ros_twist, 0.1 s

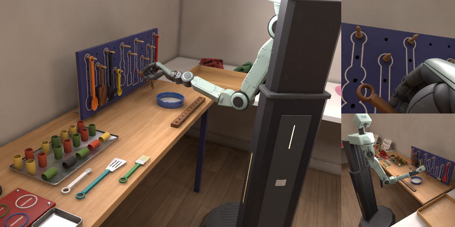R 520 582 153, 14 87 -48, 70 25 67, 11, tips 20 43 148, 31 73 149, 8 72 149, -14 52 68. Base. Camera -1281 648 744, 90 -11 -42, -10 -99 5

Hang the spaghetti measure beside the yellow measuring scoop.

twist: {linear: {x: -0.073, y: 0.027, z: 0.086}, angular: {x: 0.82, y: 0.22, z: -0.52}}
gripper: {position: 0.000}
thumb: {thumb_x: 0.000, thumb_y: 0.000, thumb_z: 0.000}
index: {index_x: 0.000, index_y: 0.000, index_z: 0.000}
middle: {middle_x: 0.000, middle_y: 0.000, middle_z: 0.000}
ring: {ring_x: 0.000, ring_y: 0.000, ring_z: 0.000}
cmd_vel: {linear: {x: 0.000, y: 0.000}, angular: {z: 0.00}}
